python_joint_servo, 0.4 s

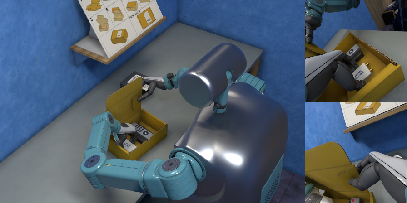R joints 15 39 -10 118 52 -47 64, 518 -183 1018, 25 84 -47, 96 -28 1, 2, tips 15 27 123, 21 42 123, 5 45 124. L joints 71 11 -83 69 95 -57 -53, 469 -49 867, 1 0 -100, 18 98 0, 39, tips 15 -16 124, 21 -70 125, 4 -70 125. Torso joints 332. Base. Camera -299 869 2138, 43 -62 -65, -82 -57 -1
right.servo_j([0.268, 0.678, -0.170, 2.061, 0.912, -0.813, 1.117])
right.gripper.move(0.002)
right.move_thumb(0.015, 0.027, 0.123)
right.move_index(0.021, 0.042, 0.123)
right.move_middle(0.005, 0.045, 0.124)
left.servo_j([1.244, 0.198, -1.456, 1.213, 1.660, -0.989, -0.917])
left.gripper.move(0.039)
left.move_thumb(0.015, -0.016, 0.124)
left.move_index(0.021, -0.070, 0.125)
left.move_middle(0.004, -0.070, 0.125)
torso.move(0.332)
base.move(0.000, 0.000, 0.000)

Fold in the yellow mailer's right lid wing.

right.servo_j([0.265, 0.676, -0.172, 2.057, 0.911, -0.809, 1.114])
right.gripper.move(0.000)
right.move_thumb(0.018, 0.053, 0.113)
right.move_index(0.018, 0.028, 0.115)
right.move_middle(0.006, 0.034, 0.117)
left.servo_j([1.236, 0.195, -1.460, 1.203, 1.660, -0.987, -0.924])
left.gripper.move(0.044)
left.move_thumb(0.015, -0.013, 0.124)
left.move_index(0.021, -0.073, 0.125)
left.move_middle(0.004, -0.072, 0.125)
